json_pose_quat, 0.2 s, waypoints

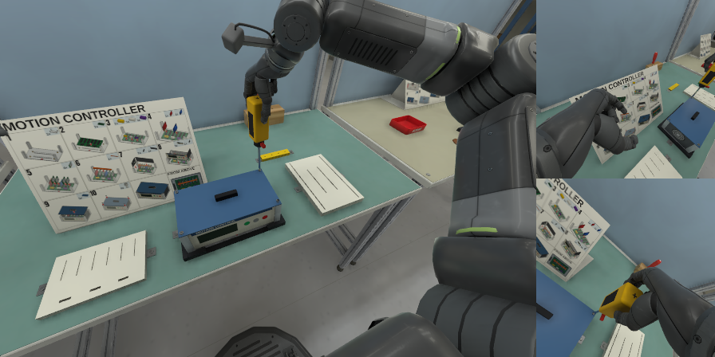R 522 -187 281, 1 0 -100, 99 13 1, 36, tips 16 21 124, 23 72 125, 5 72 125, -11 43 56, -22 42 51. L 547 314 305, -22 -60 -77, -94 33 0, 30, tips 15 -15 124, 15 -78 126, 6 -44 74, -10 -40 66, -22 -38 59. Base. Camera 101 -31 501, 65 -29 -70, -38 -92 2
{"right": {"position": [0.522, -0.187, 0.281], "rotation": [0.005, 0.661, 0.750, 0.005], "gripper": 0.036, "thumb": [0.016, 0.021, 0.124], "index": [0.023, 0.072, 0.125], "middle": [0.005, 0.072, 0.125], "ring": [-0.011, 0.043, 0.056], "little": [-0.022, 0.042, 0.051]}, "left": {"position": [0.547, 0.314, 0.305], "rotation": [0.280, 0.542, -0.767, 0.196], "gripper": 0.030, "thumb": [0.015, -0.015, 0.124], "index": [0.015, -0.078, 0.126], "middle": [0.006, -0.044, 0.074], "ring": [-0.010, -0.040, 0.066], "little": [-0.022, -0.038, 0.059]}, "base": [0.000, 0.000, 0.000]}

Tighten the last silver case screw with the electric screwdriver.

{"right": {"position": [0.520, -0.187, 0.286], "gripper": 0.021, "thumb": [0.016, 0.049, 0.116], "index": [0.022, 0.060, 0.122], "middle": [0.005, 0.060, 0.121], "ring": [-0.011, 0.043, 0.055], "little": [-0.021, 0.042, 0.051]}, "left": {"position": [0.546, 0.314, 0.305], "middle": [0.006, -0.044, 0.073], "little": [-0.021, -0.039, 0.059]}}
